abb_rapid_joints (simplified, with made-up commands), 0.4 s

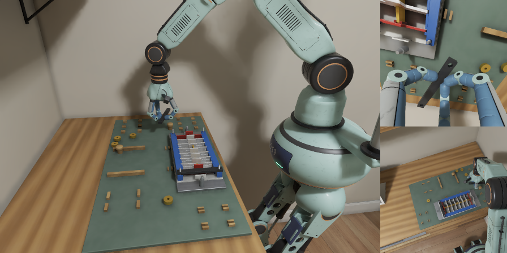R joints 17 36 96 1 43 0, 498 -164 937, 0 -2 -100, 95 -30 0, 10, tips 0 -20 132, 5 7 131, -8 7 130. Torso joints 308. Base. Camera 524 690 1353, -14 -87 -47, -99 15 2
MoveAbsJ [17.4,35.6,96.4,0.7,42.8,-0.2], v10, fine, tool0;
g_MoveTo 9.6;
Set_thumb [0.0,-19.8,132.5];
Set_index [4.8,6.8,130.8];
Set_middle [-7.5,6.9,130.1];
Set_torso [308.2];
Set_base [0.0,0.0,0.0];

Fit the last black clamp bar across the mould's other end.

MoveAbsJ [13.9,30.1,107.0,-5.0,39.5,54.1], v150, fine, tool0;
g_MoveTo 0.0;
Set_thumb [0.0,-9.1,126.7];
Set_index [-2.7,-1.5,122.4];
Set_middle [-0.7,0.8,123.3];
